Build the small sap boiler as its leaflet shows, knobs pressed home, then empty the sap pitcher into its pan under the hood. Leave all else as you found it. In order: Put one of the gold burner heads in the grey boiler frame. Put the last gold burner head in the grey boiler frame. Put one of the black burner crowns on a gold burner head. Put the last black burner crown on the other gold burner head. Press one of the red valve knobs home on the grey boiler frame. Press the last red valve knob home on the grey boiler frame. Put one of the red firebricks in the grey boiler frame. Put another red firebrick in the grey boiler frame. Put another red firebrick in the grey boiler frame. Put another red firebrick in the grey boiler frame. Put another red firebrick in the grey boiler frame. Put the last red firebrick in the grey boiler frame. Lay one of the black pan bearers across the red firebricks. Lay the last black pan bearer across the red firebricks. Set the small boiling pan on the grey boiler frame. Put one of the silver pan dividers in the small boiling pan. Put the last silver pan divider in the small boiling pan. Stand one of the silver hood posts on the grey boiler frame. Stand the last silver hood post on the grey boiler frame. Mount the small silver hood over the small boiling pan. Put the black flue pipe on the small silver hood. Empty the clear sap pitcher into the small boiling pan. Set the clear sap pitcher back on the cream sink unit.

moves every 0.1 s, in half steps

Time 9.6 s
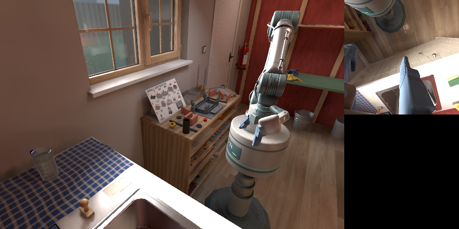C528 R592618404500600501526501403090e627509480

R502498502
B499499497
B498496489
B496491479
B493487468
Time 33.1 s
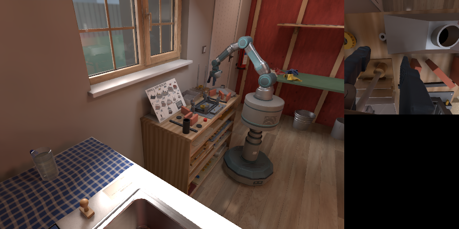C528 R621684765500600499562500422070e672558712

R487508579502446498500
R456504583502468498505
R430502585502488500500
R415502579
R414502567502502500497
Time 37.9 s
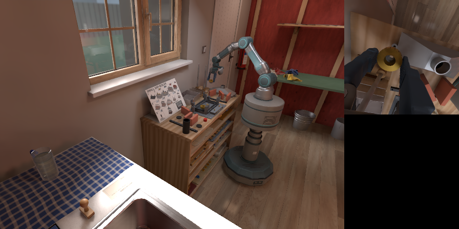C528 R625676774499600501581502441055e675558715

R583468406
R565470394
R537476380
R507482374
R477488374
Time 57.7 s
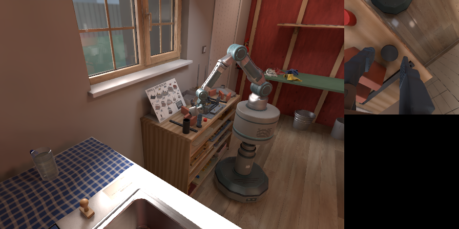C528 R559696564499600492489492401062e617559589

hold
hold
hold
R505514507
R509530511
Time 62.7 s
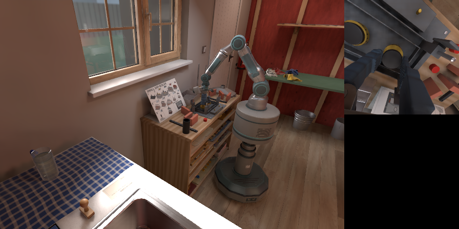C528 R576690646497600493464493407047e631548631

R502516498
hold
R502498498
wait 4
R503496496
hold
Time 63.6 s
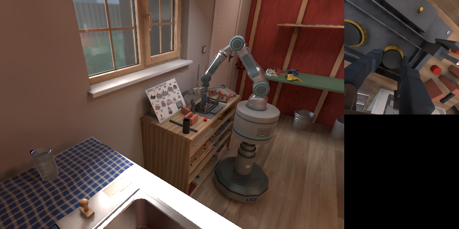C528 R576692646497600493464493407047e629549632

hold
hold
R502504498498500500500
R504510499496500497500
R504514501
R502514500
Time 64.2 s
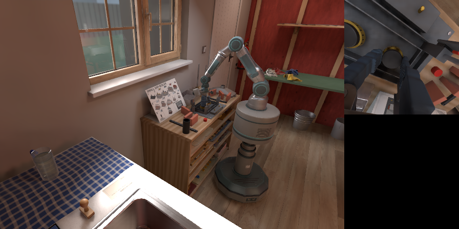C528 R576695646498600491464491407047e627550633

R502508498
hold
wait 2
R502498498500500500514
R502498498500500500510
hold
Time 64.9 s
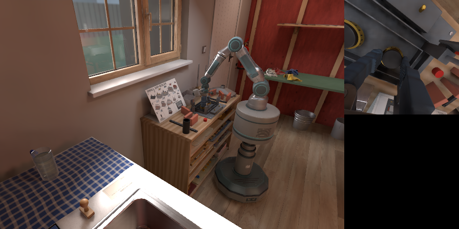C528 R577695646498600492464492407047e627551633

hold
hold
hold
R500496498
R501494496
R501482494
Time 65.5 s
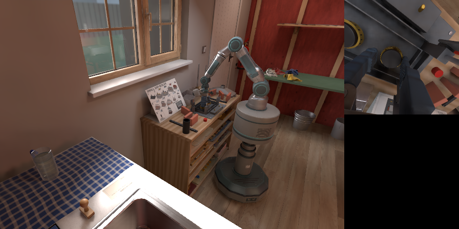C528 R576695646498600491464491407057e627551633

R501464494
R495450481502498500503
R480446457502492500503
R464458426504486499495
R451480402506480499500
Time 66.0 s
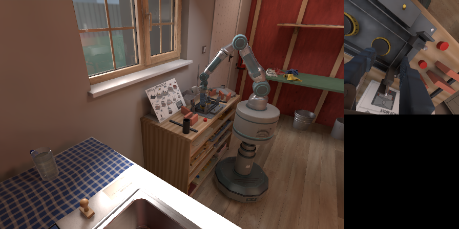C528 R570684634499600494471494404060e631546625

R444494389506478499490
R445498388506478499500
R453506403506480501500
R466524427504486501500
R478538455500492500500
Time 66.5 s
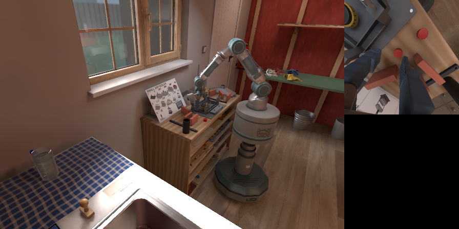C528 R557687610501600501488501401050e622551611

R491544481
R500538498498498502503
R504526503500500502503
R502512500500500502503
R502504498500500502496
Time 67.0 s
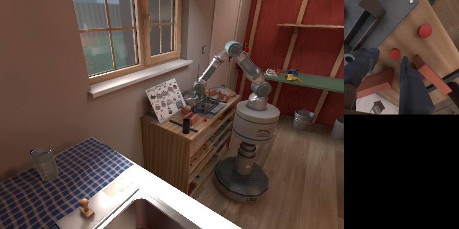C528 R557695609500600500489500401054e616556610

hold
hold
hold
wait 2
R504516503
R507536507
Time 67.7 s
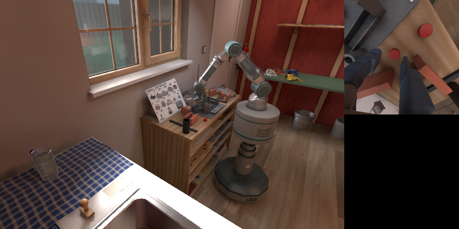C528 R557697609500600500489500401049e616557610

R505542509500500498500
R503532506
R502516502
hold
hold
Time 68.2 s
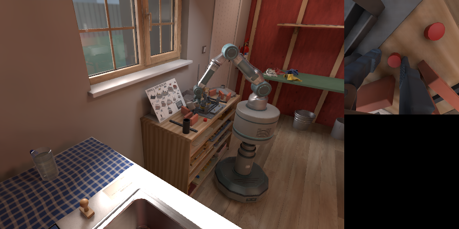C528 R557704610501600500489500401049e611561611

R502498498500500502460
R502498498500500500460
R502496500500500500460
hold
R502498498500500500468
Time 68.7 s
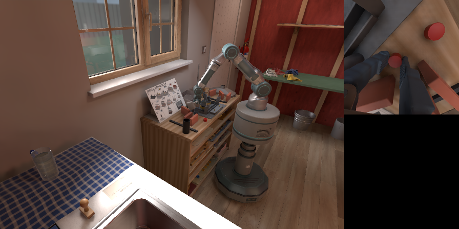C528 R557704611500600500489500401031e612561611

hold
R502494498
R502474500
R502452500
R502444500
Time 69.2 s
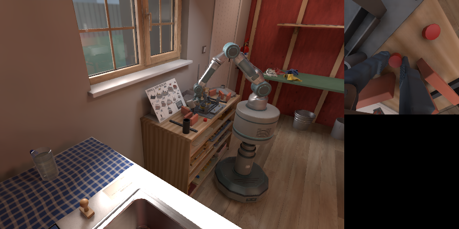C528 R557699611500600500489500401030e614558611

R502452498
R502472498
hold
R500496500
hold
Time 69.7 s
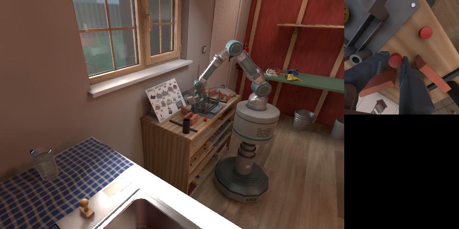C528 R557693611501600500489500401030e618555611

R502492498
R504472499
R506446501
R519418507
R538400515500502500500
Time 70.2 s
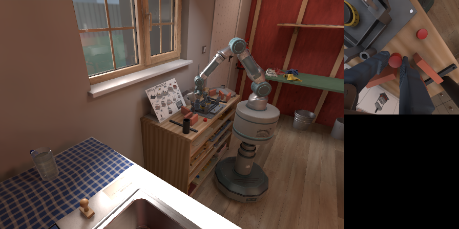C528 R559682611500600500489500401030e625549611

R569408530500510500500
R597432543500520498500
R614464552500524498500
R620488555502522498500
R614506552502520498500
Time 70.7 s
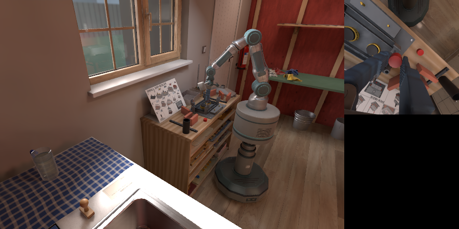C528 R584667622499600499474499404030e651535615

R605516547503520496500
R576536535501514496500
R548554521500506498500
R523568509502502498500
R510570503
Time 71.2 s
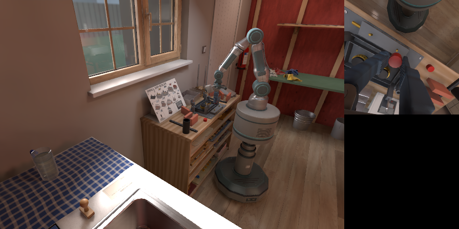C528 R601679630501600500464500407030e652535618

R504564499
R502552498
R502534498
R502518498
R502506498
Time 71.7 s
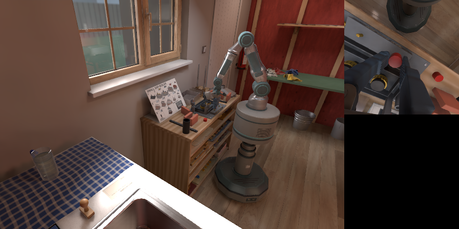C528 R601691630501600500464500407030e640541621

hold
hold
R502498500
hold
R502498498
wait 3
R502504500
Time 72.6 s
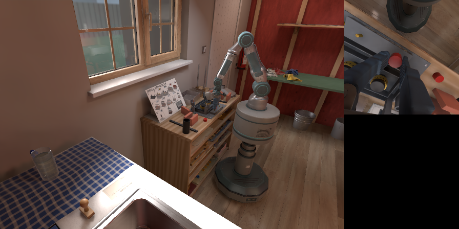C528 R601692630501600500464500407030e640541621

R504512501
R502516500
R502518498
R502518498
R502516498
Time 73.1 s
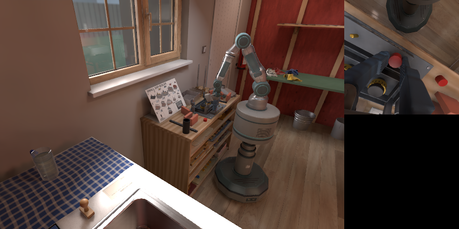C528 R602697631501600500464500407030e635543623

R502510498
hold
R502508498
hold
R502506498
R502500498
R502496498
R502494498
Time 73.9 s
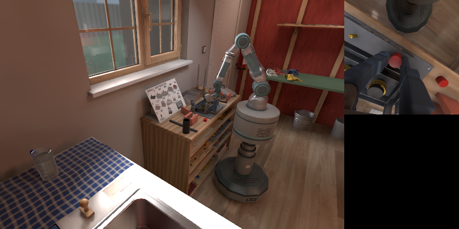C528 R602697631501600500464500407030e635544623

hold
hold
R502494498500500500514
R502494498500500500510
hold
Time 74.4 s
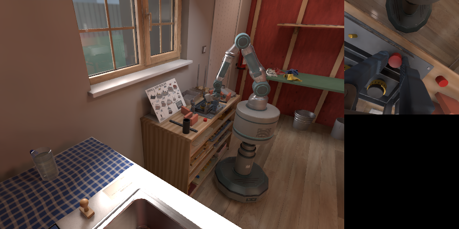C528 R602697631501600500464500407040e635544623

hold
hold
hold
R502496498
R501494496
R501482494
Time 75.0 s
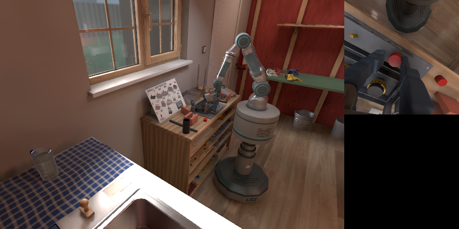C528 R601696630501600500464500407041e636543622

R501466496
R501440496
R501412496
R492400483500498500504
R476404456500492500500
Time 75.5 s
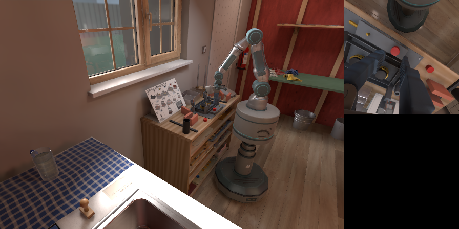C528 R600676628500600500465500406041e653535618

R453428429500486500500
R438462407500482500500
R431490396500480500500
R432500392498478500500
R439510403498480502504
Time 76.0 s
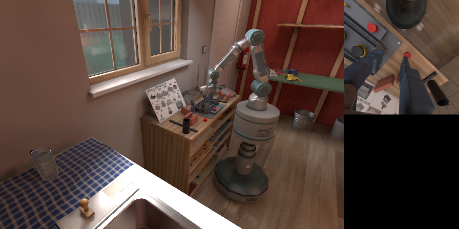C528 R583669603500600501482501402048e650536609

R450526421498482502500
R465544445498488502500
R480558467
R492566485
R497568494
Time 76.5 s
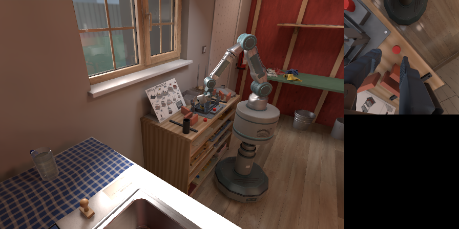C528 R576683593500600501488501401049e635543602

R500564498
R502554500
R502540500
R502524500
R504510499
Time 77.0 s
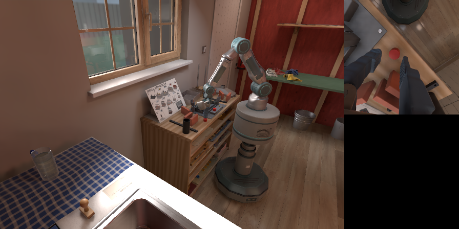C528 R576695592500600500489500401049e626549601

R502502498
hold
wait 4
R502498502
hold
hold
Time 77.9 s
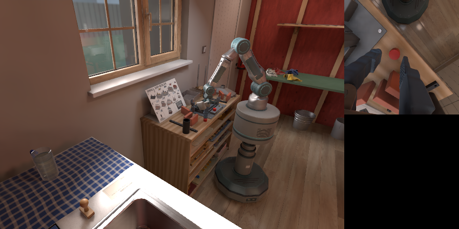C528 R576695593499600500489500401049e625549601

hold
R505518505498498500500
R507538509
R505542509
R503532506
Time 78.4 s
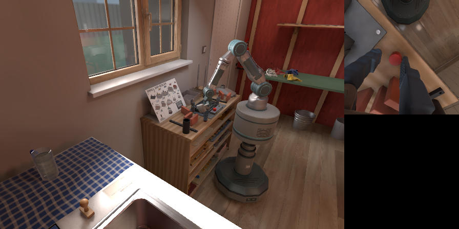C528 R576703594500600499489499401049e621553601

R503516505
hold
hold
R500498498500500500460
R500498498500500500460
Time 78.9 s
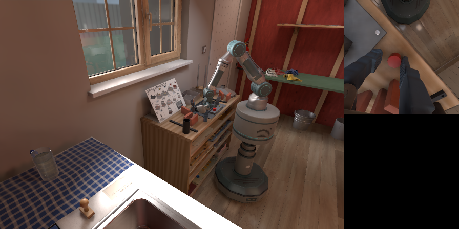C528 R576704594500600499489499401039e619554601

R502498500500500500460
R502498500500500500469
R502494500
R502474500
R502452500
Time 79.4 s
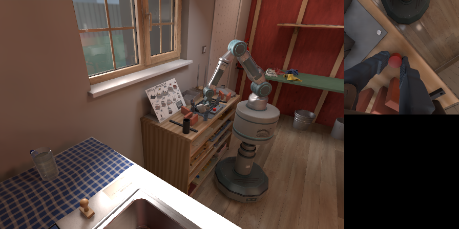C528 R576701595500600499489499401031e621553601

R502444500
R502452500
R502472500
hold
hold
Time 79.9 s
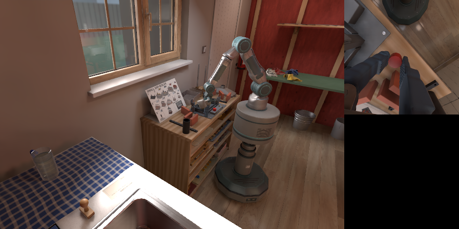C528 R577693595500600499489499401031e627548602

hold
hold
R502474500
R504446503
R511418512
R523404527
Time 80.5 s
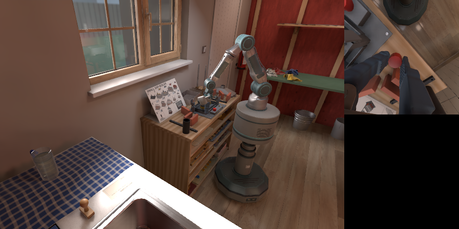C528 R577683596500600499489499401031e635543604

R541410554
R558430577
R568460594
R573484601
R577496603
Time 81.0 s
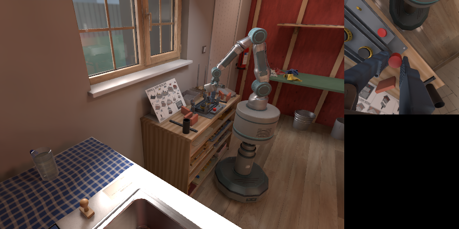C528 R592668616499600498489498401031e657533613

R578498606504500499500
R578500606
R579502604
R570512592
R560524579
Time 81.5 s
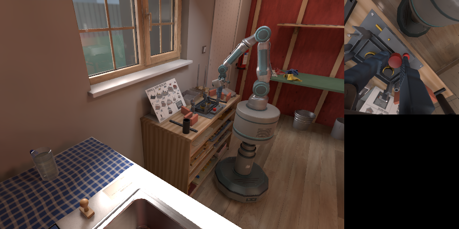C528 R612668643499600498490498401031e668531619

R541542554
R526556530
R513566512
R506568503
R502560500
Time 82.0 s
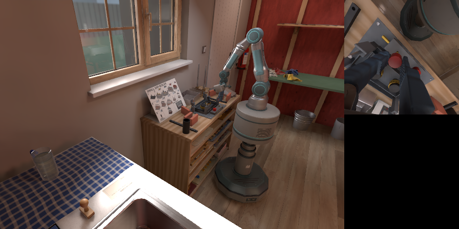C528 R618684651500600499489499401031e656535628

R502548498
R502532498
R502518498
R502506498
hold
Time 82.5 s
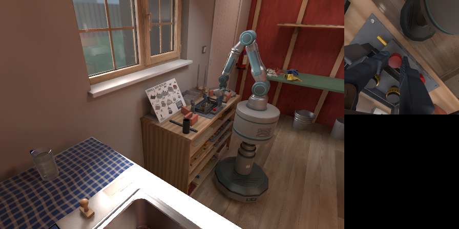C528 R618692651500600499490499401031e648539633

hold
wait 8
R501504496500500498500
R501512494
R501516496
R502516498
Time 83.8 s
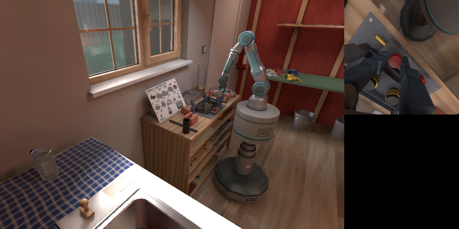C528 R618694651501600500489500401031e646541634

R502518498
R502516498
R502510498
hold
hold
R503500496
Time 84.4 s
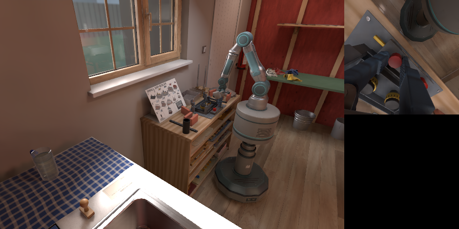C528 R618697651501600499489499401031e643542636

R503496496
R503494496
hold
hold
R503494496502500498514
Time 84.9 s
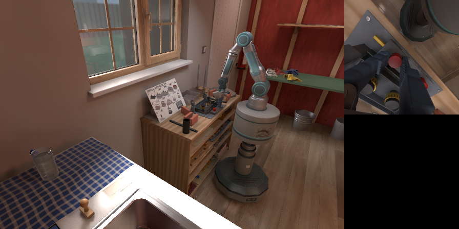C528 R618697651501600499489499401031e643542636

R503494496502500498510
hold
hold
R500496498
R501492496
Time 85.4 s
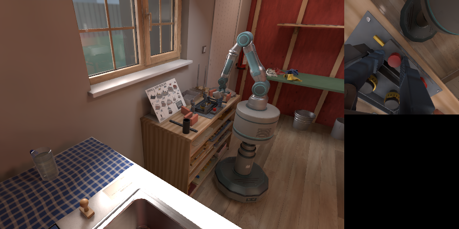C528 R618696651501600500489500401041e643542635

R501480494
R503464496
R503436496
R503408496
R488394486500494500500
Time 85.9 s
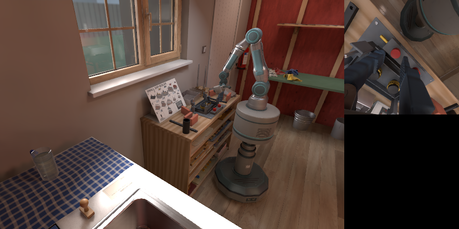C528 R617680650501600500490500401041e656535627

R462396471500486500500
R434422451500474500500
R412458434498462500500
R400486422498456500500
R394496419498456500500
